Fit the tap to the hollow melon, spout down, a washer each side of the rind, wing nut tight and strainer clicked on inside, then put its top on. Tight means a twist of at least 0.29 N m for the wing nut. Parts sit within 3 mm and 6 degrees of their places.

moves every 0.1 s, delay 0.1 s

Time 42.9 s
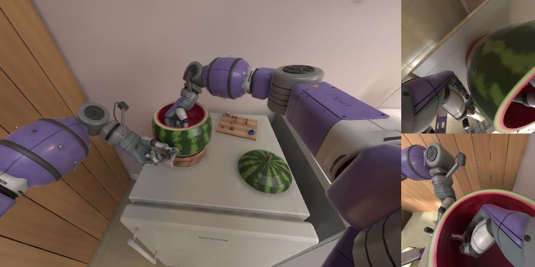C541 R481584341518566427410540515016t516524624i515564626m507545563r490543556e552535329 L477584324599506485505400497007t515468624i515436625m506455563r490457556e416554255 E467541

R499500493
R499500492499500500500
R498500492
R498500493
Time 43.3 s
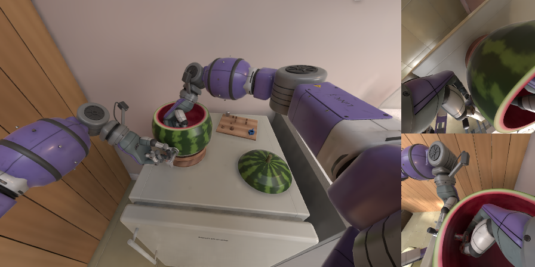C541 R480584339518566427410540515016t516524624i515564626m507545563r490543556e553536329 L477584324599506485505400497007t515468624i515436625m506455563r490457556e416554255 E467541

R499500496
R500500497
hold
hold
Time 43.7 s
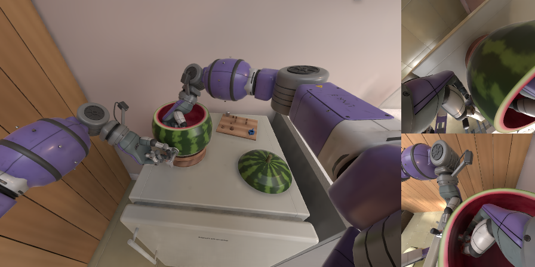C541 R480584336518565426410540514016t516524624i515564626m507545563r490543556e554536328 L477584324599506485505400497007t515468624i515436625m506455563r490457556e416554255 E467541

hold
Rt501507498i501494498
R500500499t500499500i500499500
R499500498i500501500
Rt500499500i500501500
